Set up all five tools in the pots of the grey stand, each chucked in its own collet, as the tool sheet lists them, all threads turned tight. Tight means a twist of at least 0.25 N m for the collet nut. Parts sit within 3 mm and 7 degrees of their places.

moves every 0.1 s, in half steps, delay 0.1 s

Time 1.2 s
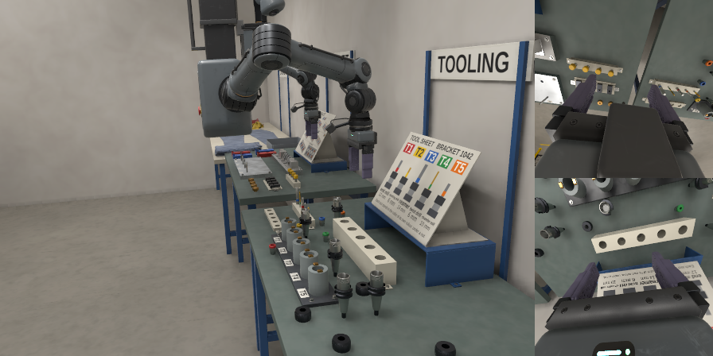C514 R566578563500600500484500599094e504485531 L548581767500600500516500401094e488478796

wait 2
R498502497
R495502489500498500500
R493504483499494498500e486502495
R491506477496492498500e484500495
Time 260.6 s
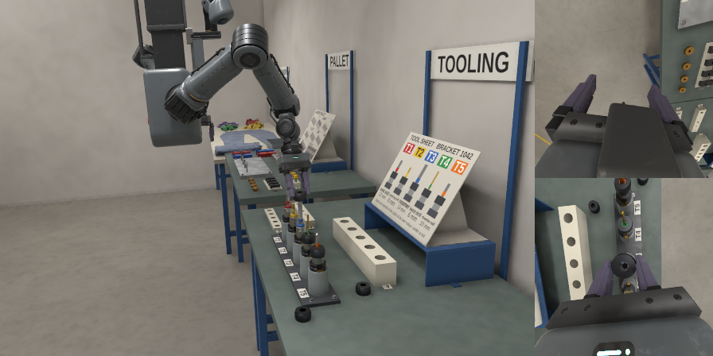C514 R521596571512591460404500473040e491483552 L409585805500600500597500476094e357476769

R498538501
R498540501
R500540500
R501540502
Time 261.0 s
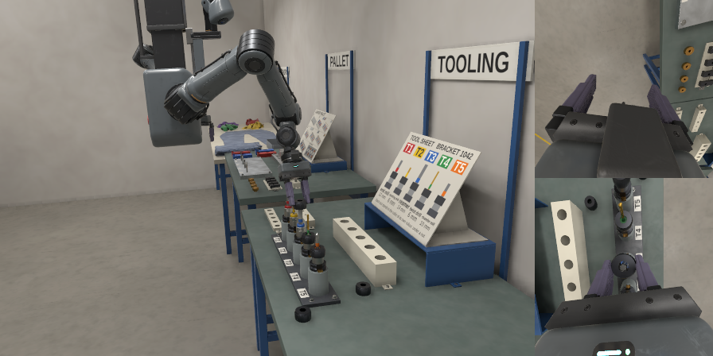C514 R521604571512590459404501473040e495487554 L409585805500600500597500476094e357475769

R496552501
R494548499
R502534499
R502528499
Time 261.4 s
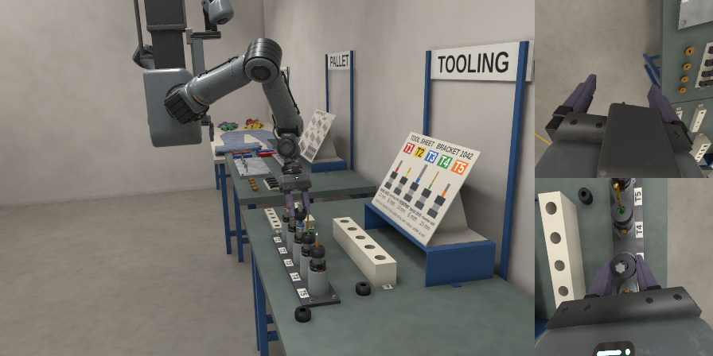C514 R520613571511591459404500473040e499492556 L409585806500600500597500476094e357476769

R500524500
R500520500
R500516500
R498514501
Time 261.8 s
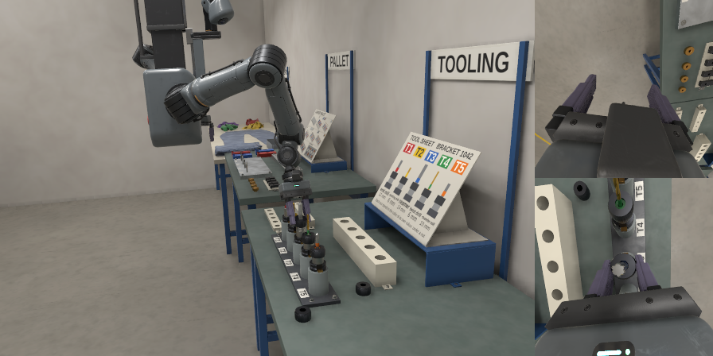C514 R521619571512591459404500473040e501497558 L409585805500600500597500476094e357475769

hold
hold
hold
R497502502501500502511
hold
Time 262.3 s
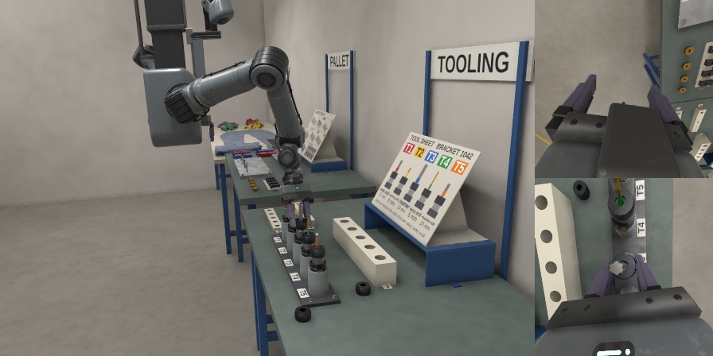C514 R521620571512590459404500473040e502497558 L409585805500600500597500476094e357476769

hold
hold
R498502501
hold
hold
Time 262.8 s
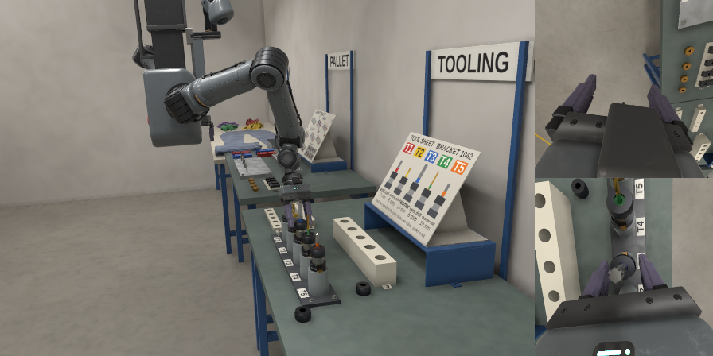C514 R521621571511591459404500473051e502498558 L409585806500600500597500476094e357476769

hold
hold
R500500500510500503500
R500500500522500506500
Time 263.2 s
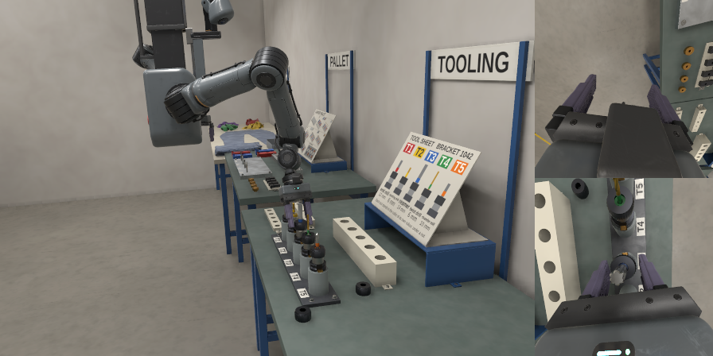C514 R521621571511591459404500473051e502497558 L409585805500600500597500476094e357476769

R499500498529500509500
R498500501533500508500
R501500504534500510500
R500500503534500510500
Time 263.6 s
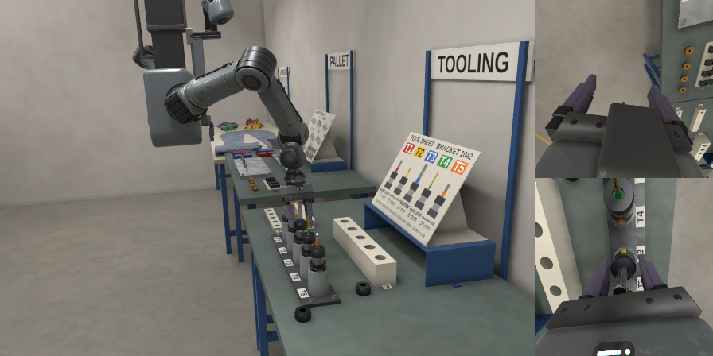C514 R520621571505598482404500473051e488498540 L409585805500600500597500476094e357476769

R500498503528500507500
R500500503518500504500
R502500503511500502500
hold
